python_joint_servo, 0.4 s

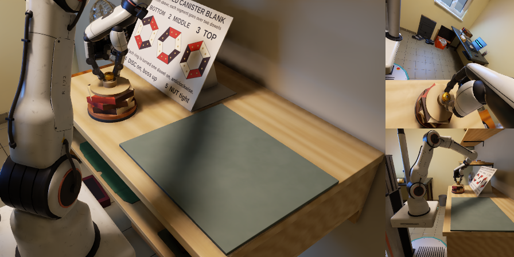R joints -36 18 91 2 104 -148, 383 378 125, -1 -1 -100, -81 59 0, 7, tips 13 46 176, 31 84 178, 9 63 99, -14 59 89, -30 57 80. Torso joints 428. Base. Camera -53 -600 661, 50 65 -57, 80 -60 2
arm.servo_j([-0.620, 0.314, 1.589, 0.039, 1.814, -2.576])
arm.gripper.move(0.007)
arm.move_thumb(0.013, 0.046, 0.176)
arm.move_index(0.031, 0.084, 0.178)
arm.move_middle(0.009, 0.063, 0.099)
arm.move_ring(-0.014, 0.059, 0.089)
arm.move_little(-0.030, 0.057, 0.080)
torso.move(0.428)
base.move(0.000, 0.000, 0.000)

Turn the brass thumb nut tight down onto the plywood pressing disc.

arm.servo_j([-0.620, 0.314, 1.589, 0.038, 1.814, -2.575])
arm.gripper.move(0.000)
arm.move_thumb(0.024, 0.043, 0.177)
arm.move_index(0.022, 0.087, 0.178)
arm.move_middle(0.009, 0.063, 0.098)
arm.move_ring(-0.014, 0.059, 0.088)
arm.move_little(-0.030, 0.058, 0.080)
